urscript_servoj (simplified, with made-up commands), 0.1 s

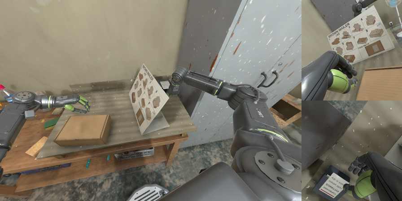R joints 73 60 -74 88 61 -73 -137, 599 -432 215, 86 -25 -44, -44 6 -89, 34, tips 15 23 124, 21 71 126, 4 71 125, -13 72 122, -27 74 109. L joints 66 29 -47 51 114 -82 -68, 588 144 235, -7 -42 -91, -17 90 -40, 5, tips 14 -37 124, 21 -56 126, 4 -56 125, -12 -57 121, -28 -59 109. Torso joints 456. Base. Head -24 43. Camera 100 -35 660, 67 -30 -68, -41 -91 0
right: servoj([1.2658, 1.0524, -1.2892, 1.5322, 1.0593, -1.2711, -2.3891])
right: rq_move(166)
right: set_thumb([0.015, 0.023, 0.124])
right: set_index([0.021, 0.071, 0.126])
right: set_middle([0.004, 0.071, 0.125])
right: set_ring([-0.013, 0.072, 0.122])
right: set_little([-0.027, 0.074, 0.109])
left: servoj([1.1530, 0.5097, -0.8281, 0.8823, 1.9857, -1.4258, -1.1809])
left: rq_move(243)
left: set_thumb([0.014, -0.037, 0.124])
left: set_index([0.021, -0.056, 0.126])
left: set_middle([0.004, -0.056, 0.125])
left: set_ring([-0.012, -0.057, 0.121])
left: set_little([-0.028, -0.059, 0.109])
set_torso([0.456])
set_base([0.000, 0.000, 0.0000])
set_head([-0.4185, 0.7493])

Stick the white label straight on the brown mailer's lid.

right: servoj([1.2149, 1.0042, -1.3169, 1.4397, 0.9980, -1.1710, -2.4566])
right: rq_move(165)
right: set_thumb([0.015, 0.023, 0.125])
right: set_index([0.021, 0.072, 0.125])
right: set_middle([0.004, 0.072, 0.125])
left: servoj([1.1523, 0.5107, -0.8278, 0.8843, 1.9862, -1.4256, -1.1801])
left: set_thumb([0.015, -0.037, 0.124])
left: set_middle([0.004, -0.057, 0.125])
set_base([0.000, 0.000, -0.0003])
